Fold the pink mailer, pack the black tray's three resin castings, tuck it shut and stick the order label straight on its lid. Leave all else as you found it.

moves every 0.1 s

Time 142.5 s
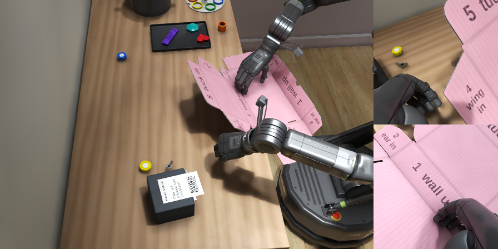C552 R562755499499600499420498440072t515502624i521590625m504589625r488591622l472592608e616723583 L538743423518590540598484490032t515477625i521430626m504430625r487429622l472427609e626704374

R493512504501505498500m500502502 L503488481506492497500
R489512504501506499500t499503501 L500488484509488495500
R487512505501507499500t499504501m499504502 L492489490511486494500
R487512505501507499500t499505501m499505502 L485490496511485494500
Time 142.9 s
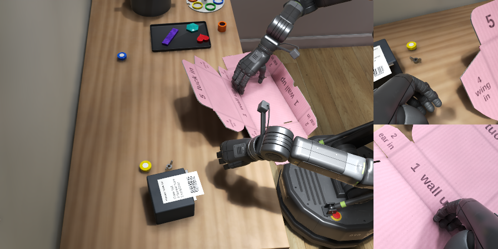C552 R559755499499600499416498445073t515500624i522590625m505587625r488589622l472592608e615723581 L538738417516584551598480502032t515477625i521430626m504430625r487429622l472427609e629703372

R487512505501507499500t499507501m498507502 L481491502511485494500
R487512505501507499500r500502500 L480492504511485494500
R487512505500507498500t499508501m498508502r500502500 L480493506511485494500
R487512505500507498500m498508501r500502500 L480494506511485494500
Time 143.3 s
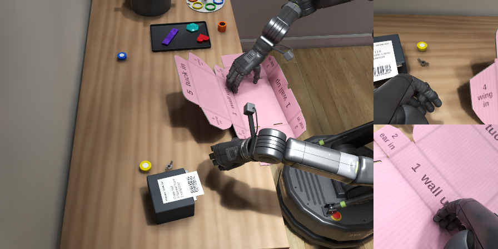C552 R554755499499600499412499452073t515501624i522590625m504588625r488591622l472592608e614723578 L531735418511574566594471518032t515477625i521430626m504430625r487429622l472427609e625703375

R487512505501508499500t499508500m498508501 L480494507511484494500
R487512504501508499500m498508501r499500500 L480495507511484494500e490498508
R487512504501507499500t499507500m499508501r500499500 L480495507511485494500
R488512505500507499500 L480495506511485494500
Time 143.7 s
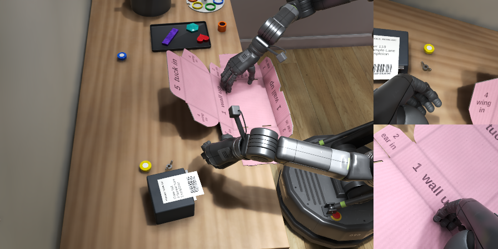C552 R549755499499600499408499460072t514503624i522590625m503590625r487592622l472592608e612724575 L523733421502563578586459531032t515477625i521430626m504430625r487429622l472427609e621703379

R490512505501506499500 L480494507511485494500
R493512504 L480495507511485495500
R497512504501501499500t500506500 L480495507511485495500
R501512504500498499500 L481495506511485495500
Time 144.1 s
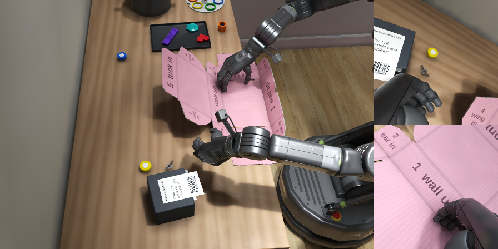C552 R546755499499600500407499464071t514504624i522590625m504591625r488591622l472592608e611724573 L515730423489551585575448540032t515477625i521430626m504430625r487429622l472427609e617703383

Rt501506501 L484495505509487495500
L488497504507490496500
Rt500504501
hold
